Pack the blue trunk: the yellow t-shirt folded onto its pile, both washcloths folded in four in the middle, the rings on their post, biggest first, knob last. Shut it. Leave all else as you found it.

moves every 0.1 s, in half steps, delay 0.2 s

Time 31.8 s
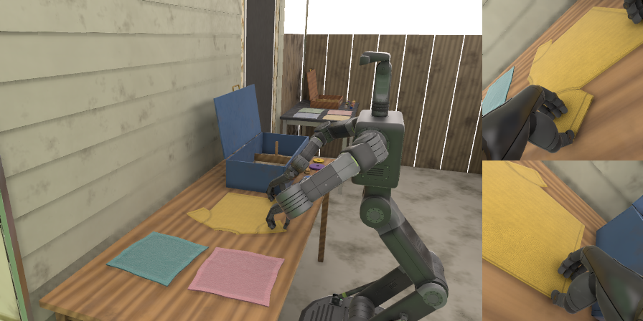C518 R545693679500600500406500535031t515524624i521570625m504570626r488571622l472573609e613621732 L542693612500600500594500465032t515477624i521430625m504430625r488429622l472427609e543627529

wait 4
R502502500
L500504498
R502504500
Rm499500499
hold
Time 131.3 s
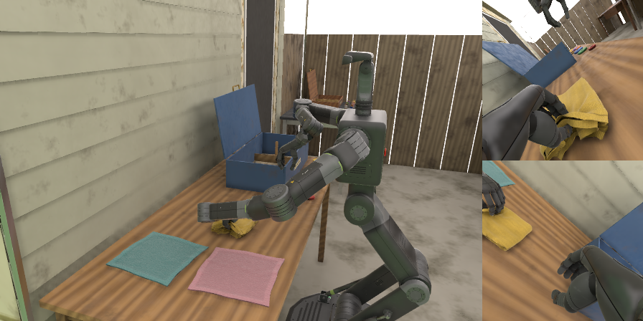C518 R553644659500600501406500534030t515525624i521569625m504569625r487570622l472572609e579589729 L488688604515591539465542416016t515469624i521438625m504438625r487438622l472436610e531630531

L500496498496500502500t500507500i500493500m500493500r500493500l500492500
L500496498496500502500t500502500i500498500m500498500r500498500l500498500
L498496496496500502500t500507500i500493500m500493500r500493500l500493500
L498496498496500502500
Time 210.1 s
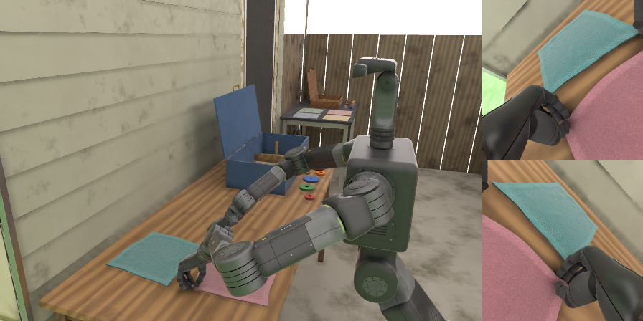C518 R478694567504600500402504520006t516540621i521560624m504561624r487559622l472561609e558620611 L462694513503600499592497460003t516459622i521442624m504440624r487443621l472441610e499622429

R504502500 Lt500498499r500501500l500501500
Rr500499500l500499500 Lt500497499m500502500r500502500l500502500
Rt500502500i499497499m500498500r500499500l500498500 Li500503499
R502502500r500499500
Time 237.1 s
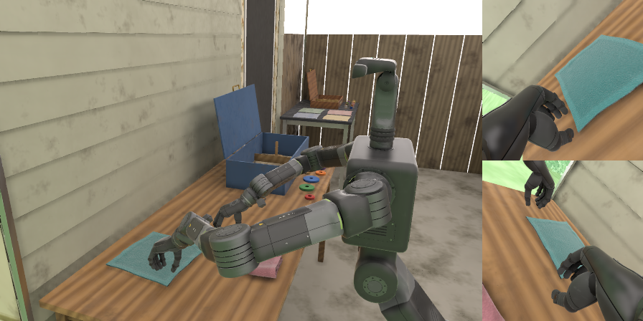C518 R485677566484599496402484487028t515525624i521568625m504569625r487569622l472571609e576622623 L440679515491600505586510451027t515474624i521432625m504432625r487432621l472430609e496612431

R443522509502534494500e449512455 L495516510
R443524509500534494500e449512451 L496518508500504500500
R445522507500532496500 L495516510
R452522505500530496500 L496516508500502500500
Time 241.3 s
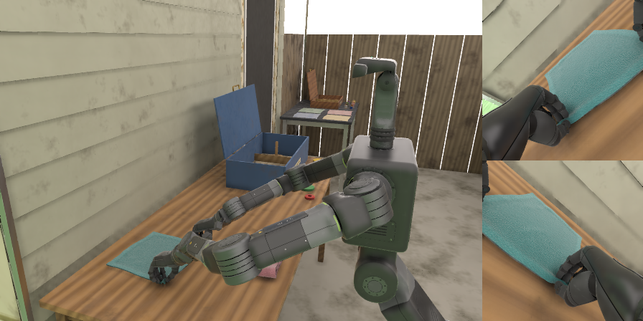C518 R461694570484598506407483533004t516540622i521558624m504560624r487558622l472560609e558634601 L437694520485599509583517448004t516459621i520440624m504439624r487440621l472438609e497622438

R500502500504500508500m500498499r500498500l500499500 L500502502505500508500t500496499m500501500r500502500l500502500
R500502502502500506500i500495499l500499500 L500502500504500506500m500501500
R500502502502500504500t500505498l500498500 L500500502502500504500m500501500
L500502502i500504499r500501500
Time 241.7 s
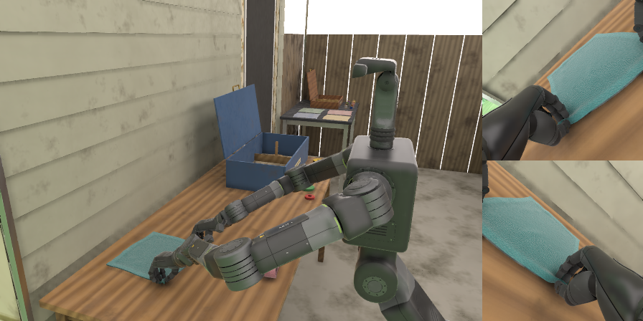C518 R460694570478597508408477533003t516541622i521559625m504559624r487556622l472558609e558635601 L436694520480597512583523448003t516458621i521441624m504440624r487443621l472441609e498624436

Rt500506498m500498499 Lm500502500l500501500
Ri499495498 L502502500
Lt500496499
Rm500498500r500499500 Li500505499
Lr500501500
R502498498 L504498498l500501500
R506490498 L506492496t500495498m500502499
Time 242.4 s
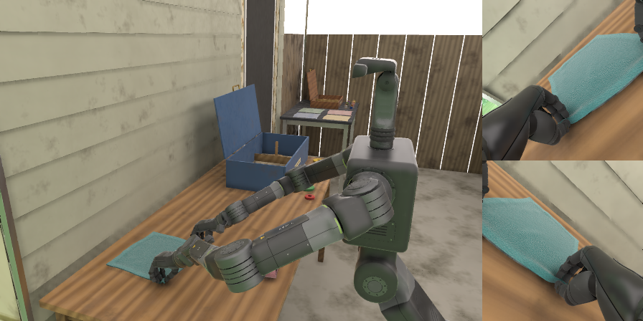C518 R460694571477597508409476533002t516541622i521558625m504558624r487554622l472556609e559635601 L436694521479597513582524448002t516458622i521441625m504441624r487444621l472442609e499625436

R510480497500498500500i500494498m500498499 L512482495500498500500i500506498r500501500
R514472497 L518472493500496500500
R520466495500498500500 L527464490500496500500m500502500
R525462491500496500500 L531460488500496500500e500478470
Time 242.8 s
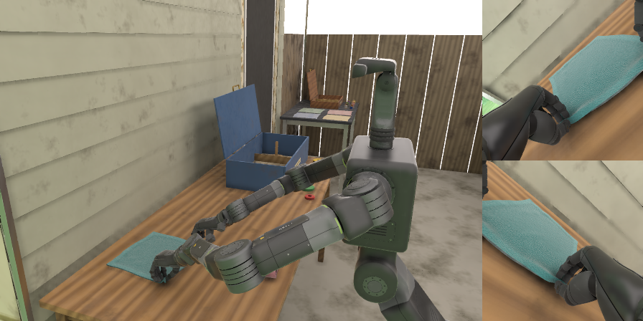C518 R461692570477597508408476532002t516541622i521558625m504558625r487554622l472556609e559635602 L438692520479597512583524449002t516458622i521441625m504442624r487445621l472443609e499624434

R531460490500496498500 L535460486
R533462488498496496500 L539462486498496498500
R537464486498496496500e511480525 L545466485498496496500l500501500
R539466486498496496500 L545466483498496496500
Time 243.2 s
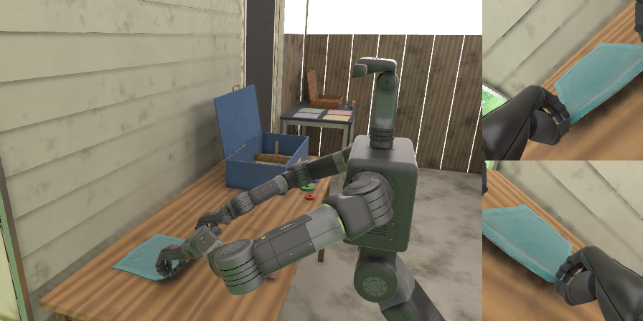C518 R466684569478597508408476530002t516541622i521558625m504558624r487554622l472556609e561632606 L444684518479597512584524451001t516458622i521442625m504442625r487445621l472443609e499621429

R543468485 L547466483498498496500
R545470485498498496500 L549468483498498496500
R545472485498496496500 L549472483496498496500
R547474483498496496500 L551474483496498496500
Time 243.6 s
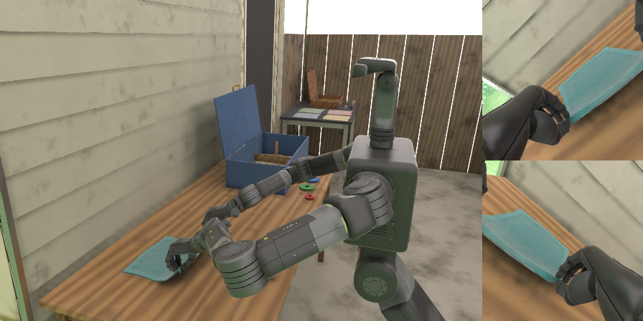C518 R474678566480598506407479528002t516541622i521558625m504558624r487554622l472556609e564629610 L452678514481598510586521453001t516458622i521442625m504442625r487445621l472444609e500618423

R547476483498496494500 L551476481498496496500e503480480
R547480483 L551480481498496494500e505484480
R547480485500498494500 L551482481e507490480
R547482483498498494500 L551482483496500494500e507492482
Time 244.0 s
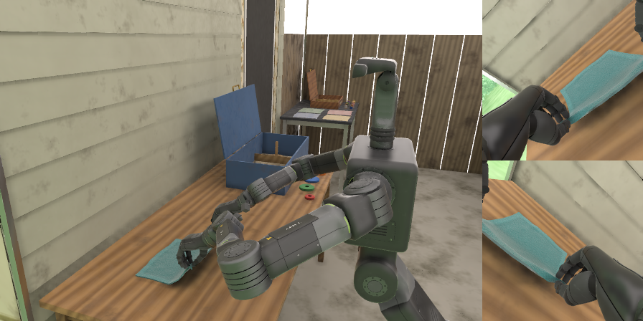C518 R483672562483598505405482526002t517541622i521558625m504558624r487554622l472556609e566628614 L462673510484598508587519455002t516458622i521442625m504442625r487445621l472444609e501616418

R547482483498498494500 L551482483496500494500e505490482
R549482483498500494500e505490510 L551482483496500494500e505490484
R551486483498500494500 L553486481496498496500e505490482
R551486481498498494500 L553486481498498496500
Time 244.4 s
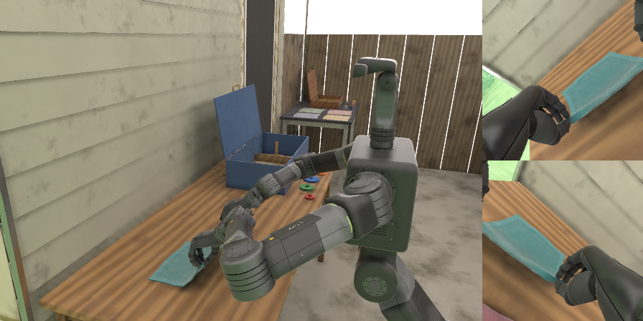C518 R492669559486599504404485526002t517541622i521558625m504558624r487554622l472556609e568627616 L472669507487599507588514455002t516458622i521442625m504442625r487445621l472444609e502613414

R549490481498498494500 L551488481498498494500
R545492483 L545490483
R537494486500500496500 L539494486496500496500
R529496490 L531498490
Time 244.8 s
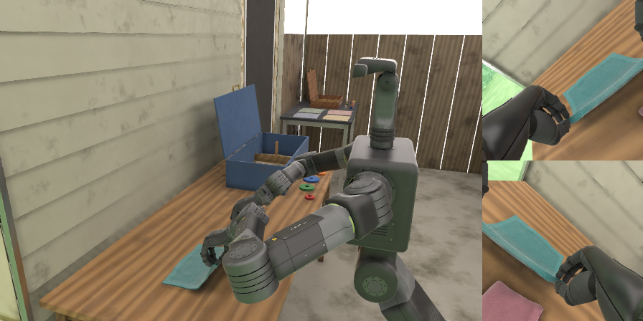C518 R502666555490599503404489525002t517541622i521558625m504558624r487554622l472556609e570626617 L482666503490599505589511456002t516458622i521442625m504442625r487445621l472444609e504612411

R518498493498500498500 L518498495498500498500
L508500496
R502500500500500498500
hold
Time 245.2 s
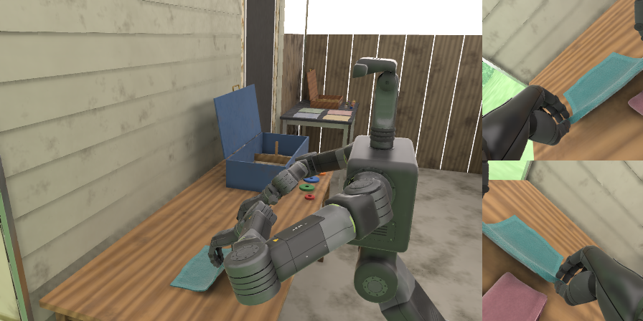C518 R507665553491600502404491525002t517541622i521558625m504558624r487554622l472556609e570627617 L487665501492600504589509456002t516459622i521442625m504442625r487445621l472444609e505612410

hold
hold
R502502500
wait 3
R496504502 L494502504500500498500
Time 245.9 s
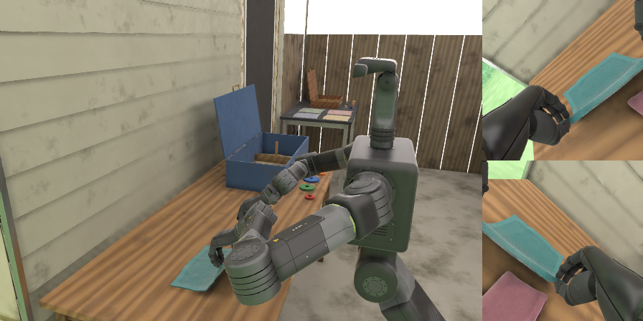C518 R507665553492600502404491525002t517541622i521558625m504558624r487554622l472556609e570627617 L487665501492600504589509456002t516459622i521442625m504442625r487445621l472444609e505612409

R488504505498500496500 L488504507498498496500
R479506511498502494500 L477506513496496494500
R471508516496504492500 L469508516496496492500
R463512518497504490500e486488495 L459510520495496490500
R457514517497504488500 L455512519495496488500
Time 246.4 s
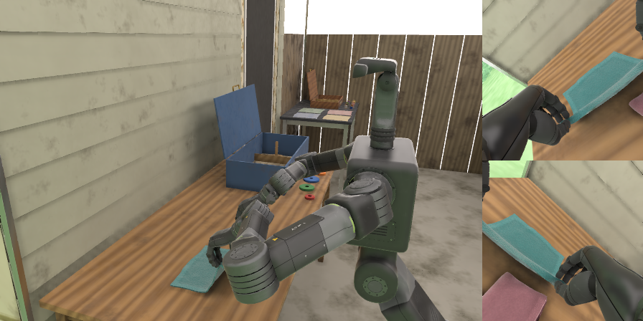C518 R505666554494600502404494526002t517541622i521558625m504558624r487554622l472556609e570626617 L485666502494600503590506457002t516459622i521442625m504442625r487445621l472444609e504612411

R455516517497502486500 L453516519493498486500
R453518517495502484500 L453520517493500486500t500494498
R453520517495500484500 L453520517495500488500e484494533
R455522515495500486500 L455522515495500488500
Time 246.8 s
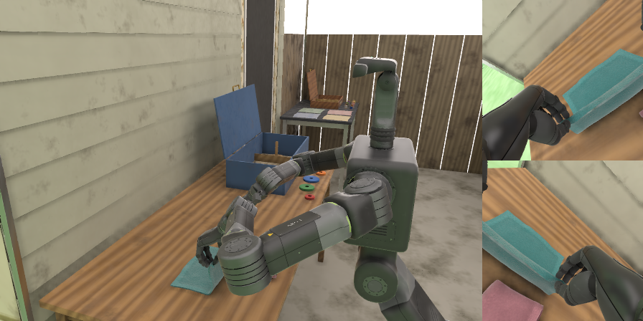C518 R497668558502600499404502528002t517540622i521558625m504557624r487554622l472556609e566624616 L477668506503600499591497459002t516459622i521442625m504442625r487445621l472444609e501611417

R459528516497500488500 L457526515495500488500
R461530516497500490500 L461530516495500488500
R461532516497500490500 L461534516495500490500
R461534516497500488500 L463536514495500490500
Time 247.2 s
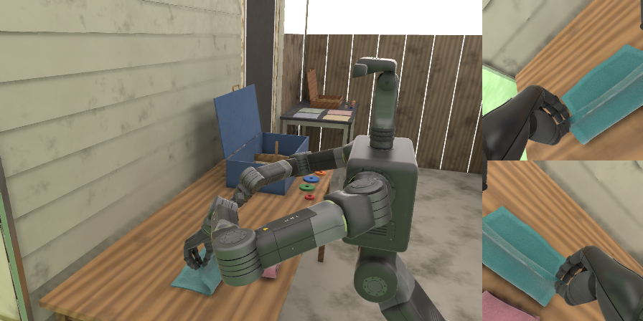C518 R488672561513599496405513528002t516540623i521558624m504557624r487554622l472556609e562624612 L468672509512599494590487459002t516459622i521442625m504442625r487445621l472444609e498611424

R463534514497500488500 L463536514495500490500
R463534514497500488500 L463534512495500490500
R463534514497500490500 L463534514495500490500
R463536514497500490500 L463534514495500490500
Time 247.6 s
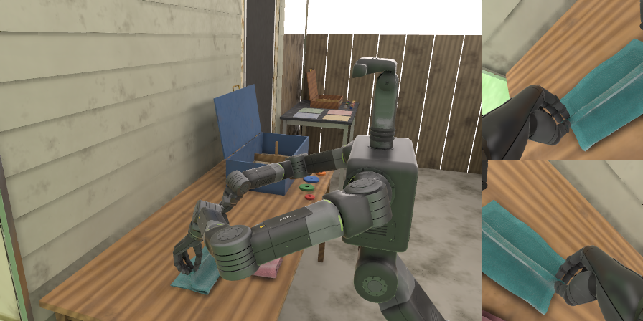C518 R481679564521597494406522527003t516540623i521558624m504557624r487554622l472556609e558625607 L461679512520598491589478459002t516459622i521443625m504442625r487445621l472444609e496613431

R467532512497500490500 L467532512495498490500
R473528510499500490500 L471528510496498492500
R479520509498500494500 L480522507498500494500
R486516505498500496500 L486516505498500496500
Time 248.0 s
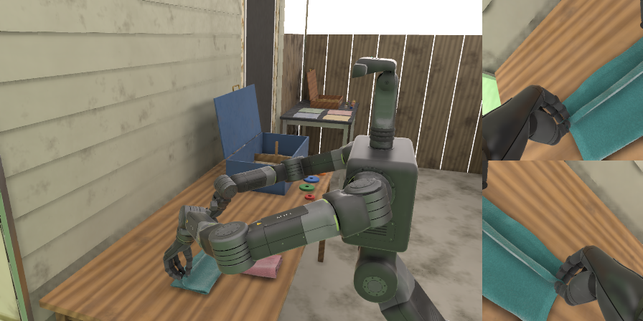C518 R474686566529595491409531527003t516540623i521557624m504557624r487554622l472556609e553626601 L454685514528595487587469461002t516459622i521443625m504442625r487445621l472444609e495616441

hold
hold
R502502500
hold
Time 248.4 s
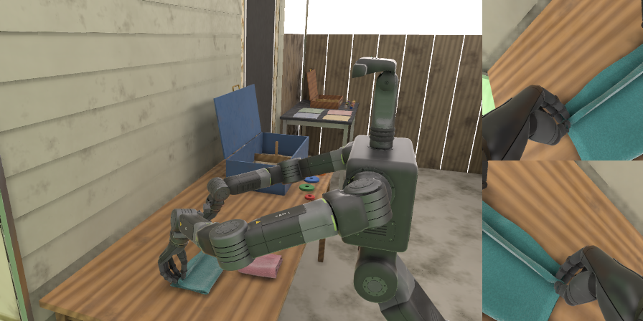C518 R470689568533594490410534526003t516540623i521557624m504557624r487554622l472556609e550626597 L450689516531594486586466461001t516459622i521443624m504442625r487445621l472444609e495617446

L500502500
hold
hold
hold
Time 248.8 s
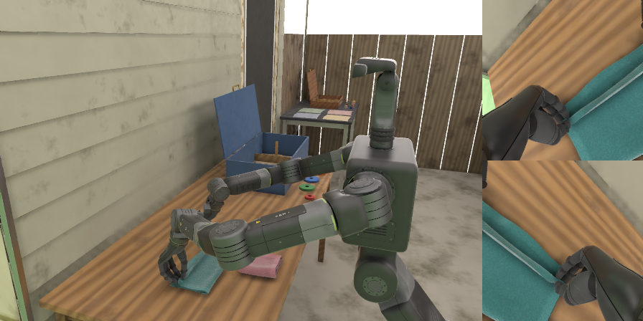C518 R470689568533594490410534526003t516540623i521557624m504557624r487554622l472556609e550626597 L450689516531594486586466461001t516459622i521443624m504442625r487445621l472444609e495617446

hold
R500498500
hold
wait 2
R498506502 L498504502
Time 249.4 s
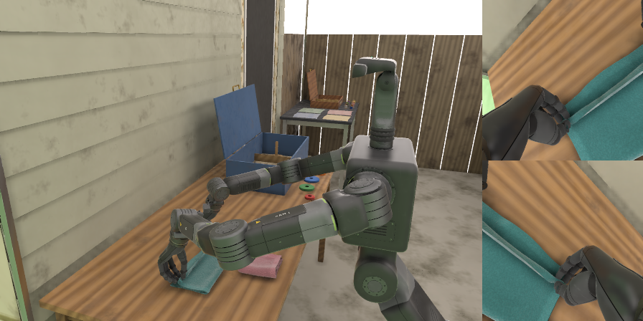C518 R470689568533594490410534526003t516540623i521557624m504557624r487554622l472556609e549626596 L450689516531594486586466461001t516459622i521443624m504442625r487445621l472444609e495617446

R492510504500500498500 L492510504500500498500
R490514505 L488514507
R488512505500500498500 L488514505498500498500
R494510504 L494508504
R498504502
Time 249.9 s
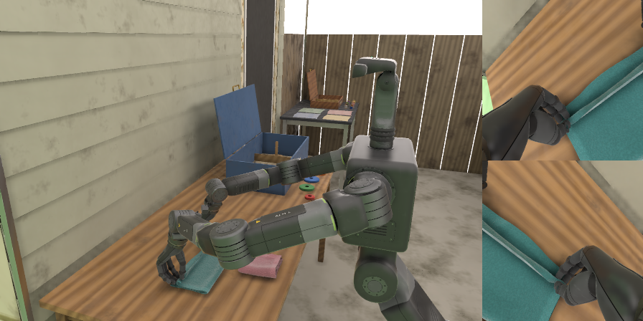C518 R469690568534594490410535526003t516540623i521557624m504557624r487554622l472556609e548626594 L449690516532594486585465461001t516459622i521443624m504442625r487445621l472444609e495618448

hold
L500500500
R500498500t500504499i500497500m500499500r500501500l500501500 Lt500497499i500503499r500499500l500499500
R498498500t499497501i500501501m500502501r500505500l500505500 L498498502t499504501i500499500m500498500r500495500l500495500
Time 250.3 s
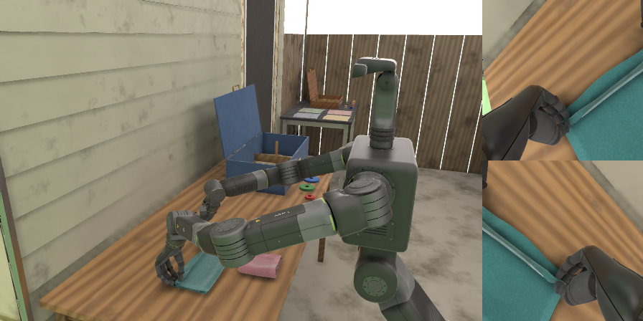C518 R468691569534593490410536526003t516540623i521557624m504557624r487554622l472556609e547626593 L448691517532593485585464462001t516459622i521443624m504442625r487445621l472444609e495619450

R498496500t499493501i500504501m500504501r500508500l500507500 L498496502t499509502i500496501m500496501r500493500l500493500
R498496502t499492501m500504501l500507500 L498494502t499510502i500495501m500496501r500493500l500493500
R498494502t499492501i500506500m500505500r500506500l500506500 L498496502t499509502i500494501m500495501r500494500l500494500
R498494502t499496501i500502500m500502500r500503500l500503500e494490500 L498496502t500504501i500497500m500498500r500497500
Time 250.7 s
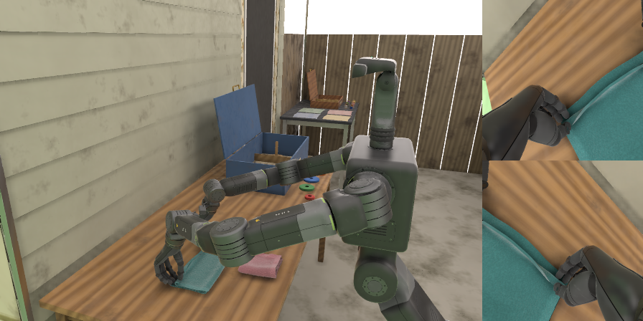C518 R467691569534593490410535526009t516536624i521559625m504560625r487559622l472561609e547626593 L447691517532593485585464462009t515464623i521441625m504440625r487440621l472438609e495619451

R498494500t500495500i500505500m500505500r500505500l500505500 L498494502t500504500i500496500m500496500r500496500l500496500
R496492502500500502500t500498500i500502500m500502500r500502500l500502500 L498492500502500502500t500501500i500499500m500499500r500499500l500499500
R496486502502500508500t500496500i500504500m500504500r500504500l500504500 L496486500504500506500t500504500i500497500m500496500r500496500l500496500e497488488
R496478504503500512500t500498500i500502500r500502500l500502500 L494480500505500512500t500502500m500498500r500498500l500498500
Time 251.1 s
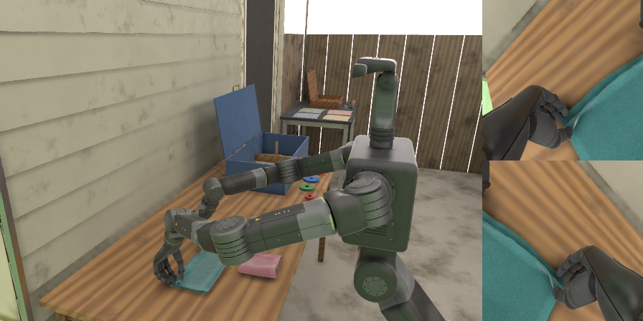C518 R466690569534593490410535526020t515529624i521564625m504564625r487565622l472567609e546624593 L446690518532593485585464462020t515471625i521435625m504436625r487435621l472433609e495618451

R496474504503500514500t500497500i500503500m500503500r500503500l500503500 L494472504505500512500t500503500i500497500m500497500r500497500l500497500
R496472504503500512500m500502500 L496472504505500512500
R496478504503500510500t500498500m500502500l500502500 L496476502504500508500t500502500i500498500m500498500r500498500l500498500
R498484502i500501500 L498484500504500506500
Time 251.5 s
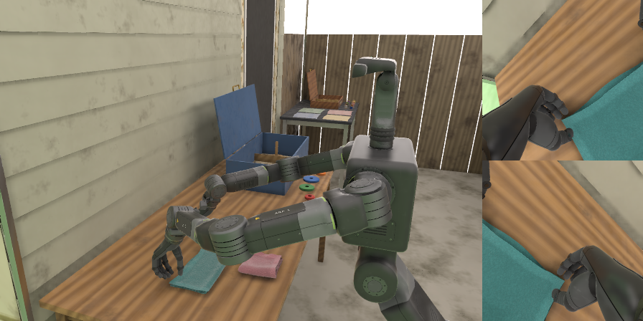C518 R465685570527596492408528527026t515526624i521568625m504567625r487568622l472570609e548623596 L445685518526596488587472460026t515473625i521433625m504433626r487432621l472430609e494616448

R500492500 L498492500502500504500
hold
R502500500
R502500500500500502500
